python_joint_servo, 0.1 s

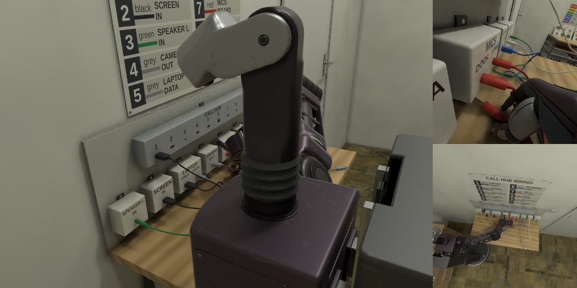R joints -39 114 -7 93 -130 46 -23, 431 -582 875, 44 -7 -90, -16 -99 0, 13, tips 13 21 104, 12 58 106, 5 37 62, -9 34 56, -18 32 50. Torso joints 621. Base. Camera -82 302 1422, 51 -76 -40, -84 -54 -5
arm.servo_j([-0.685, 1.996, -0.117, 1.621, -2.278, 0.801, -0.408])
arm.gripper.move(0.013)
arm.move_thumb(0.013, 0.021, 0.104)
arm.move_index(0.012, 0.058, 0.106)
arm.move_middle(0.005, 0.037, 0.062)
arm.move_ring(-0.009, 0.034, 0.056)
arm.move_little(-0.018, 0.032, 0.050)
torso.move(0.621)
base.move(0.000, 0.000, 0.000)

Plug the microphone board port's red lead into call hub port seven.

arm.servo_j([-0.727, 2.007, -0.091, 1.579, -2.242, 0.769, -0.441])
arm.gripper.move(0.014)
arm.move_index(0.012, 0.060, 0.106)
arm.move_little(-0.017, 0.032, 0.050)
